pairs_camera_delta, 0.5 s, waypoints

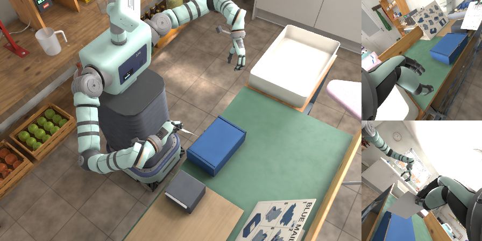R -11 27 1148, 56 -2 83, 44 -84 -33, 0, tips 12 34 103, 18 40 105, 3 44 104. L 233 -248 1343, -23 69 69, -50 -69 52, 40, tips 13 -13 105, 18 -65 105, 3 -65 105. Base. Camera 1175, -6 -57 -82

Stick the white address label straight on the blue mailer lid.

R: position x=+53 y=-9 z=+12 rotation rx=+2.5 ry=+24.5 rz=+21.2 thumb thumb_x=+5 thumb_y=+15 thumb_z=-6 index index_x=-2 index_y=-12 index_z=-5 middle middle_x=+1 middle_y=-5 middle_z=-3 | L: position x=+30 y=+160 z=-84 rotation rx=-7.9 ry=-14.9 rz=+2.7 grip=+1 thumb thumb_x=+0 thumb_y=-1 thumb_z=+0 index index_x=+0 index_y=-1 index_z=+0 middle middle_x=+0 middle_y=+0 middle_z=+0 | base forward=+0 left=+0 turn_left=+0.0
